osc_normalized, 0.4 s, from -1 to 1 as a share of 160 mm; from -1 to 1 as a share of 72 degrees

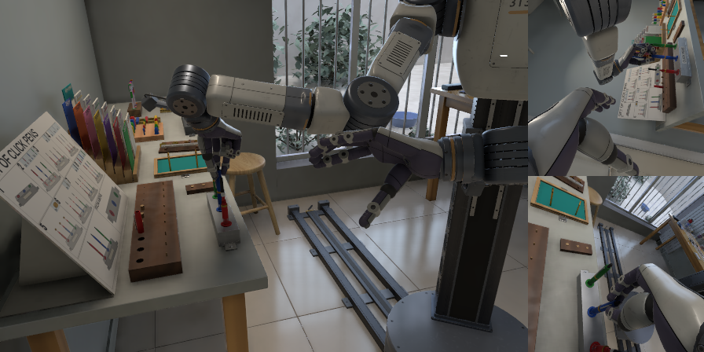R 386 -605 131, 0 0 -100, -100 -3 0, 7, tips 15 35 124, 23 57 125, 6 59 125, -11 43 56, -22 41 51. L 563 -298 208, 48 -71 -52, 51 71 -49, 96, tips 15 12 123, 21 -106 124, 4 -106 125, -13 -107 122, -28 -104 102. Base. Camera 1085 -207 453, -85 -35 -39, -36 93 -4

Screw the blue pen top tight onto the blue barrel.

[-0.001, -0.001, -0.002, 0.001, -0.001, 0.263, 0.53, 0.000, -0.032, 0.000, 0.000, 0.043, 0.006, 0.000, 0.033, 0.001, 0.002, -0.017, 0.048, 0.003, -0.013, 0.041, 0.000, 0.000, 0.000, 0.000, 0.000, 0.000, -1.00, 0.000, 0.000, 0.000, 0.000, 0.000, 0.000, 0.000, 0.000, 0.000, 0.000, 0.000, 0.000, 0.000, 0.000, 0.000, 0.000, 0.000, 0.000]
